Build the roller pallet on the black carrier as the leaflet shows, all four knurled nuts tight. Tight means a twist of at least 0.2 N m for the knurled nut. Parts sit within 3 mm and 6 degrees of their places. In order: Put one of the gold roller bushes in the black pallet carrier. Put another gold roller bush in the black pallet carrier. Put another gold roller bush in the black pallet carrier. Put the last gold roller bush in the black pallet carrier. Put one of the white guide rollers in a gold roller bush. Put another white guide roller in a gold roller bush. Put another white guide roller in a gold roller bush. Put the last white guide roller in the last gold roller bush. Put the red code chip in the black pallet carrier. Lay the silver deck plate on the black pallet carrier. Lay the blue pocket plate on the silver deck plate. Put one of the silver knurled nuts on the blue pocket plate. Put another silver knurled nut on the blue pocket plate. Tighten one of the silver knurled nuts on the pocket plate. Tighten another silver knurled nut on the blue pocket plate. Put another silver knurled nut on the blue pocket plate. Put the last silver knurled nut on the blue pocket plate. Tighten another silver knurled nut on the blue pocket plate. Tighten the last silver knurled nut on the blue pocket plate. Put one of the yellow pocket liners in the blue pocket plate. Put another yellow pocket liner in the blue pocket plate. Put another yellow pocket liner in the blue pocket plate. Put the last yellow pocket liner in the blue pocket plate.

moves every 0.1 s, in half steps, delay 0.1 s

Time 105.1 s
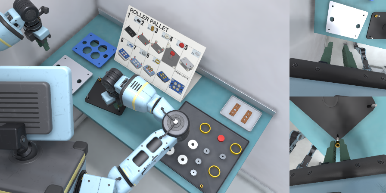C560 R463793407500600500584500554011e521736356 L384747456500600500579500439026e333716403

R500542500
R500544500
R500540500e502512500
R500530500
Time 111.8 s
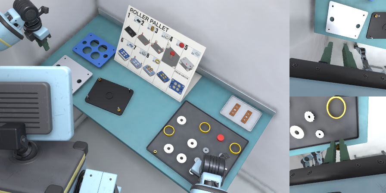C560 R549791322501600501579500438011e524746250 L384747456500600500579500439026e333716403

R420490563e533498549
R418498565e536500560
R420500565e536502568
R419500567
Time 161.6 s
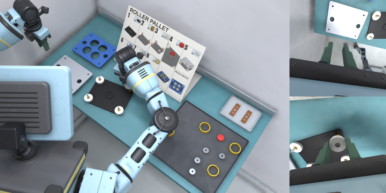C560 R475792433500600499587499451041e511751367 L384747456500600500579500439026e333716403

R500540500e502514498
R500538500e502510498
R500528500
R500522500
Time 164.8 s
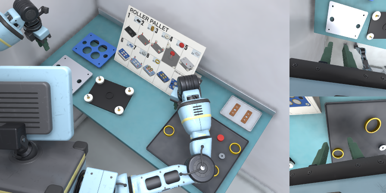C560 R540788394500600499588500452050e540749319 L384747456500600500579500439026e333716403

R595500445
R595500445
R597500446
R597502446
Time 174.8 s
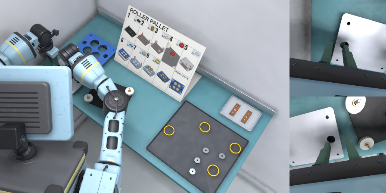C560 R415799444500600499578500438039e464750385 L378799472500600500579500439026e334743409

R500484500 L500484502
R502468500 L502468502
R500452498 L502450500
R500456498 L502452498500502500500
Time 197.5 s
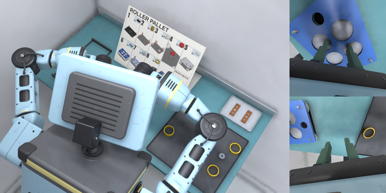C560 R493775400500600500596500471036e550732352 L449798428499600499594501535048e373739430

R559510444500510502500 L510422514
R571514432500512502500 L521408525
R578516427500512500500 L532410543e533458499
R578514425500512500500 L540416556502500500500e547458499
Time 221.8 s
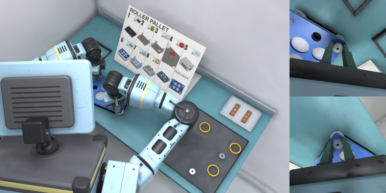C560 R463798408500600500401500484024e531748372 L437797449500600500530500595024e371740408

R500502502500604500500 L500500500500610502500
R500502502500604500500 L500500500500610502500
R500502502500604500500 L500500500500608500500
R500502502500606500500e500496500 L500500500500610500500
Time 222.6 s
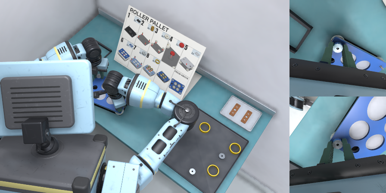C560 R463798408500600500481500598024e531748372 L437797449500600500593500464024e371741408

R500502502500604500500e502498498 L500500500500610502500e500498498
R500502502500604500500 L500500500500610500500
R500502502500604500500 L500500500502610500500
R500502502500604500500 L500500500502610500500
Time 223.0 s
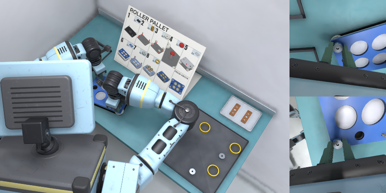C560 R463798408500600500547500588024e531748372 L437797449500600500548500412024e372742408

R502502502500606500500e502496498 L500500500500608502500e500500498
R502502502502604500500 L500500500500608502500
R502502502500604500500 L500500500502610500500
R500502500500606500500 L500500500500610500500e496498499
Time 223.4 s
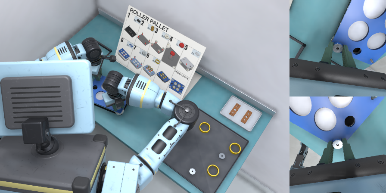C560 R463798408500600500595500530024e531748372 L437797449500600500469500405024e372742408

R500502500500606500500 L500500500500608502500
R500502500500604500500e500496500 L500500500502608502500
R500502500500604500500 L500500500500610500500
R500502500500604500500 L500500500500610500500
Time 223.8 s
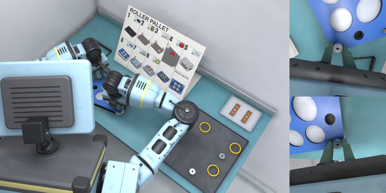C560 R463798408500600500589500454024e531748372 L437797449500600500410500457024e371743408

R500502500500604500500 L500500500500610500500e498496500
R500502500500604500500 L500500500500608502500
R500502500500604500500e500496500 L500500500500608502500
R500502500500596500500 L500500500500602500500
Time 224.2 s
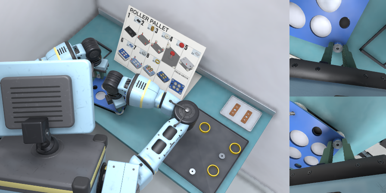C560 R463798408500600500532500405024e531748372 L437797449500600500407500536024e371743408

R500502500500562500500 L500500500500566500500
hold
hold
hold
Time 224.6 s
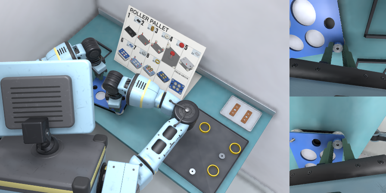C560 R463798408500600500486500401024e531748372 L437797449500600500435500576024e371744408

R500502500500500500510 L502500500502500500510
R500502500500500500508 L502500500502500500508
L500500500500500500500
hold
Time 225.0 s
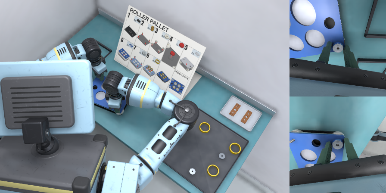C560 R463798408500600500485500401032e531748372 L437797449500600500435500576032e371744408

R500500500500474500500 L500500500500476500500
R500500500500430500500 L500500500500432500500e502498500
R500500500500400500500e500496500 L500500500500400500500
R500498500500392500500 L500500500500390500500
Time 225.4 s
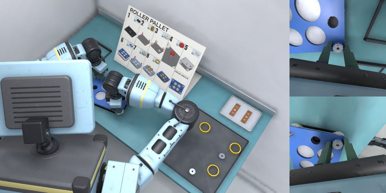C560 R463798408500600500509500400032e531748372 L437797449500600500419500559032e371744408

R500498500500390500500 L500500500500390500500
R500502500500390500500 L500502500500390500500e500494498
R500500500500390500500 L500500500500390498500
R500500500500390500500e500496500 L500498500500390498500
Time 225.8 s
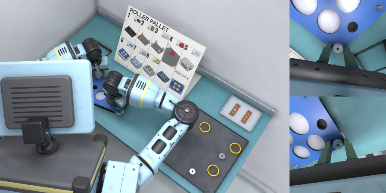C560 R463798408500600500584500446032e531748372 L437797449500600500404500471032e371742408

R500500500500388500500 L500502500498390500500
R502500500500388500500 L500500500500390500500
R502500500500390500500e500500500 L500500498500390500500e500494500
R500500500500390500500 L500500500500388500500
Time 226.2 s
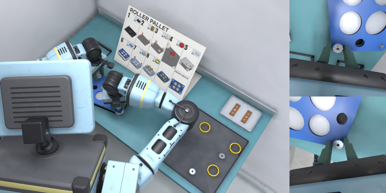C560 R463798408500600500597500526032e531748372 L437797449500600500456500410032e371742408

R498500500500390500500 L500500500500388500500
R500500500500390500500e500498500 L500500500500390498500e498498502
R500500500500390500500 L500500500500390498500
R500500500502390500500 L500500500500390500500e500494498
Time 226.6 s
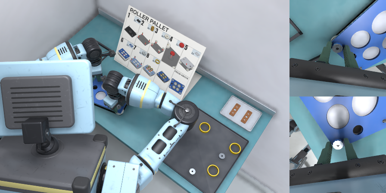C560 R463798408500600500556500583032e531748372 L437797449500600500526500403032e371742408

R500500500502390500500 L500500500498390500500
R502500500500388500500e500498500 L500498500500388498500
R500500500500388500500 L500500500500388500500
R500500500500390500500 L498500500500390500500e502494500
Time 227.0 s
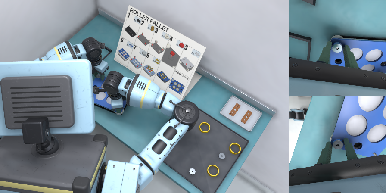C560 R463798408500600500477500597032e531749372 L437797449500600500589500454032e371742408

R500500500500390500500 L500500500500390498500
R500500500500390500500e500498500 L500500500500390498500e500492502
R500500500502390500500 L500502500498390498500
R500500500502390500500 L500498500500390500500
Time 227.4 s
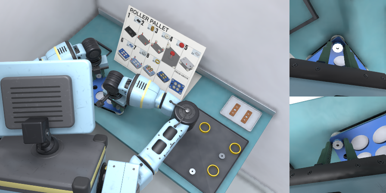C560 R463798408500600499413500550032e531749372 L437797449500600500594500533032e371740408

R500500500500390500500e500498500 L500500500500390500500e500494498
R500500500500388500500 L502500500500390500500
R500500500500388500500 L500500500500388498500
R500502500500390500500e500500500 L500502498500388498500e496494501
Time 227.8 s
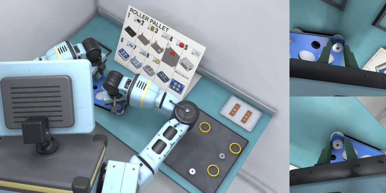C560 R463798408500600500408500460032e531749372 L437797449500600500530500595032e372740408

R500500502500414500500 L498500500500414500500
R500498500500458500500 L500498500500458500500
hold
hold
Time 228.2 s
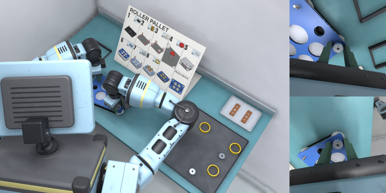C560 R463798408500600499438500422032e531749372 L437797449500600500481500598032e371739408

hold
R500502500500500500468 L500500500500500500468
hold
R500500500
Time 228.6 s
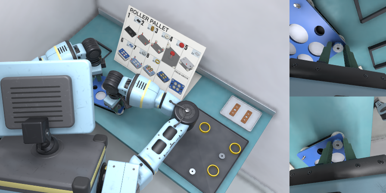C560 R463798408500600499438500421025e531749372 L437797449500600500481500598025e371739408

hold
R500500500500524500500 L500500500500526500500
R500500500500568500500 L500500500500570500500
R500500500500600500500e500496500 L500500500500600500500e500500500
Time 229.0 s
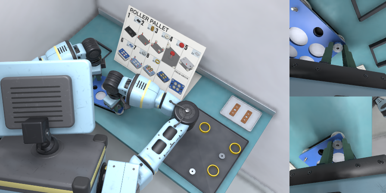C560 R463798408500600500428500430024e531749372 L437797449500600500495500600024e371739408

R500500500500610500500 L500500500500608502500
R500500500500610500500 L500500500500610502500
R500500500500610500500 L500500500500612502500
R500500500500612500500e500496500 L500500500500612500500e498500500
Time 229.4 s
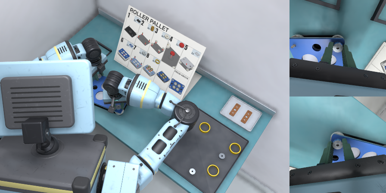C560 R463798408500600500401500514024e531749372 L437797449500600500576500565024e371740408

R500500500500612500500 L500500500500610500500
R500500500500610500500 L500500500500610502500
R500500500500610500500 L500500500500610502500
R500500500500612500500e500496502 L500500500500610500500e500502498
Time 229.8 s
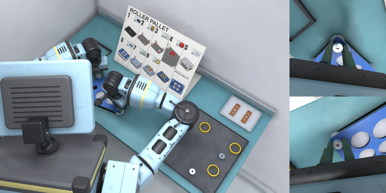C560 R463798408500600500435500576024e531749372 L437797449500600500600500499024e371741408

R500500500500612500500 L500500500500612500500
R500500500500610500500 L502502500500612502500
R500500500498610500500e500496500 L502502500502612502500e504504501
R500500500498612500500 L500502500502610500500
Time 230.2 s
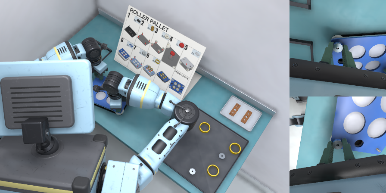C560 R463798408500600500511500599024e531749372 L437797449500600499567500426024e371742408

R500500500500612500500 L500500500500610500500
R500500500500610500500 L500500500500612502500e502498498
R500500500500610500500 L500500500500612500500
R500500500500610500500 L500502500500610500500
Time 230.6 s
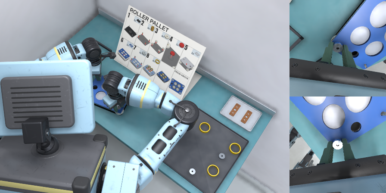C560 R463798408500600500581500559024e531748372 L437797449500600500491500400024e371742408

R500500502500612500500e500496500 L500502498502610500500e498500502
R500500500500612500500 L500502498502610500500
R500500500500610500500 L500500498500612502500
R500500500500610500500e500498500 L500500498500612502500
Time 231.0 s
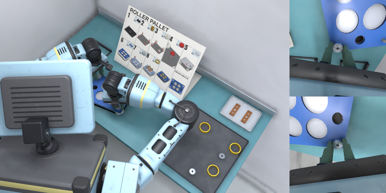C560 R463798408500600500598500481024e531748372 L437797449500600500421500438024e371743408

R500500502500612500500 L500500498500610500500
R500500502500612500500 L500502498500610500500e502498502
R500500500500610500500 L500500498500612502500
R500500500500610500500e502496498 L500500498500612502500
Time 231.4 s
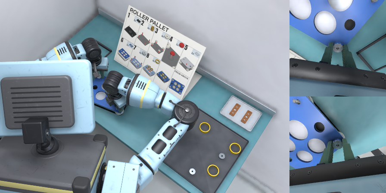C560 R463798408500600500552500415024e531748372 L437797449500600500401500516024e371743408

R500500500500612500500 L500500498500612502500
R500500500500588500500 L500500498500586500500
R500500500500542500500 L500500498500542500500
hold
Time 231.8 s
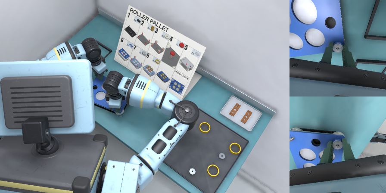C560 R463798408500600500485500401024e531748372 L437797449500600500435500576024e371744408

hold
R500500500500500500510 L500500498500500500510
R500500500500500500508 L500500498500500500508
hold
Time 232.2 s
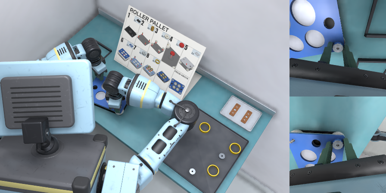C560 R463798408500600500485500401034e531748372 L437797449501600500436500577034e371744408

hold
R500500500500492500500 L500502502500492500500
R500500500500454500500 L500500502500454500500e504496501
R500500500500414500500e500496500 L500500500500412500500
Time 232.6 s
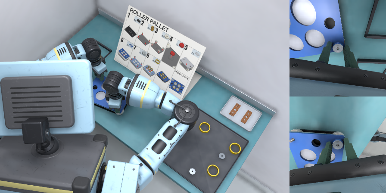C560 R463798408500600500499500400032e531748372 L437797449500600500425500567032e371744408

R500500500500394500500 L500500500500394500500
R500500500500390500500 L500500500500390500500
R500500500500388500500e500500500 L500500500500388500500e502498500
R500500500500388500500 L500500500500390500500
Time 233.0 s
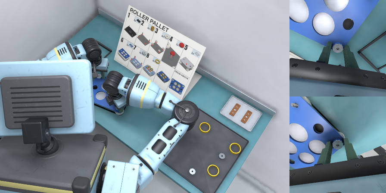C560 R463798408500600500564500423032e531748372 L437797449500600500400500502032e371744408

R500500500500390500500 L500498500500390500500e500492498
R500500500500390500500 L500500500500390498500
R500500500500390500500e500498500 L500500500500390498500
R500500500500390500500 L500502500498388500500
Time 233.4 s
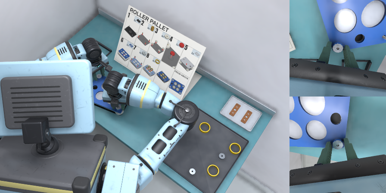C560 R463798408500600500600500494032e531748372 L437797449500600500430500429032e371743408

R500500500500390500500 L500500500500388500500e500492498
R502500500500390500500 L500500500500390500500
R500500500500390500500e500496500 L498498500500390500500
R500500500500388500500 L500500500500390500500
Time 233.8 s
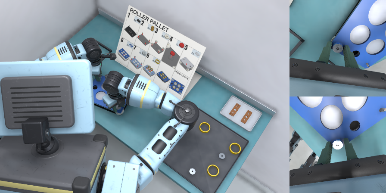C560 R463798408500600500572500569032e531749372 L437797449500600500505500400032e372742408

R500500500500388500500 L500500500500390498500
R500500500500390500500 L500502500500390498500e496494499
R500500500500390500500 L500500500500390500500
R500500500500390500500e498496502 L500498500498390500500
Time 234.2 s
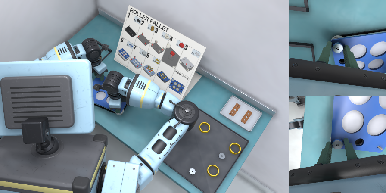C560 R463798408500600500499500600032e531749372 L437797449500600500576500435032e371742408

R500500500500390500500 L500500500498388498500
R500498500502390500500 L500500500500388498500e500494502
R500500500502388500500 L500500500500390500500
R500502500500388500500e500498500 L500500500500390500500
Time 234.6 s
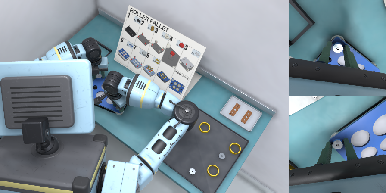C560 R463798408500600500426500567032e531749372 L437797449500600500599500513032e371741408

R500500500500390500500 L500500500500390500500
R500500500500390500500 L500500500500390498500
R500500500500390500500e500500500 L500500500500390498500e496490499
R500500500500390500500 L500500500500388500500
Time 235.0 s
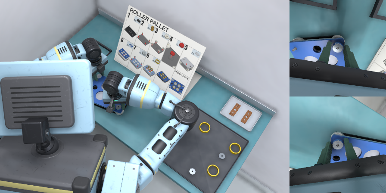C560 R463798408500600500400500491032e531749372 L437798449501600500559500581032e371741408

R500500500500390500500 L500498500500388500500
R500500500500396500500e500498500 L500500500500398500500
R500500500500434500500 L500500500500436500500
L500500500500476500500
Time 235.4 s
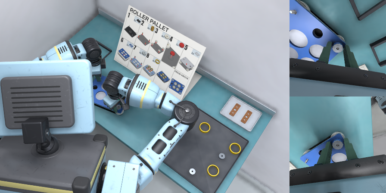C560 R463798408500600500434500425032e531749372 L437797449500600500486500599032e372739408

hold
R500500500500500500500
hold
R500500500500500500468 L500500500500500500468
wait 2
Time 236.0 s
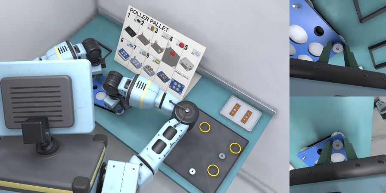C560 R463798408500600500438500422025e531749372 L437797449500600500482500598030e372739408

hold
R500500500500508500500 L500500500500508500500
R500500500500546500500 L500500500500546500500
R500500500500586500500 L500500500500586500500e496500499
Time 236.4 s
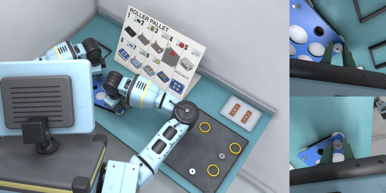C560 R463798408500600500436500423024e531749372 L437797449500600500484500599024e372739408

R500500500500606500500 L500500500500606500500
R500500500500610500500e500496500 L500500500500610500500
R500500500500610500500 L500500500500610500500
R500500500500612500500 L500500500500612500500
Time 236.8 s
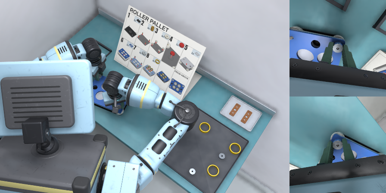C560 R463798408500600500400500494024e531749372 L437797449500600500561500579024e371740408

R500500500500612500500e500498500 L500500500500612500500e500498500
R500500500500610500500 L500500500500610500500
R500500500500610500500 L500500500502610500500
R500500500500610500500e500498500 L500500500502610502500
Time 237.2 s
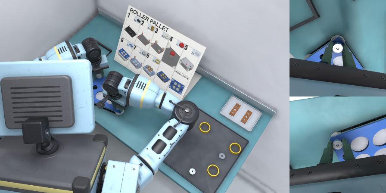C560 R463798408500600500421500562024e531749372 L437797449500600499598500519024e371741408

R500500500500612500500 L500500500500610502500
R500500500500612500500 L500500500500610502500e502500498
R500500500500610500500 L500500500500612502500
R500500500500610500500e500496500 L500500500500612502500
